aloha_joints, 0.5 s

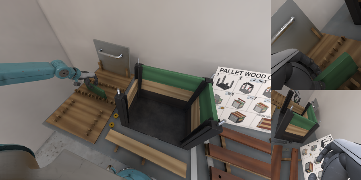R joints 87 95 -53 90 120 -89 -48, 399 -499 339, 0 0 -100, 64 76 0, 19, tips 17 23 106, 17 71 107, 6 44 74. L joints 98 82 -112 100 76 -29 14, 505 443 82, 1 0 -100, -98 21 -1, 10, tips 15 -33 125, 24 -58 126, 6 -58 126. Torso joints 236. Base. Head 20 49. Camera 171 27 559, 62 23 -75, 35 -94 0
[1.716, 1.428, -1.954, 1.743, 1.325, -0.508, 0.239, 0.10, 0.015, -0.033, 0.125, 0.024, -0.058, 0.126, 0.006, -0.058, 0.126, 1.527, 1.654, -0.931, 1.574, 2.102, -1.559, -0.836, 0.20, 0.017, 0.023, 0.106, 0.017, 0.071, 0.107, 0.006, 0.044, 0.074, 0.236, 0.000, 0.000, 0.000, 0.353, 0.850]

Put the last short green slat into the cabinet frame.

[1.743, 1.450, -1.926, 1.769, 1.345, -0.562, 0.222, 0.00, 0.017, -0.054, 0.117, 0.022, -0.047, 0.122, 0.005, -0.050, 0.121, 1.527, 1.654, -0.931, 1.574, 2.102, -1.559, -0.836, 0.21, 0.016, 0.023, 0.106, 0.017, 0.071, 0.108, 0.006, 0.044, 0.074, 0.236, 0.000, 0.000, 0.000, 0.351, 0.851]
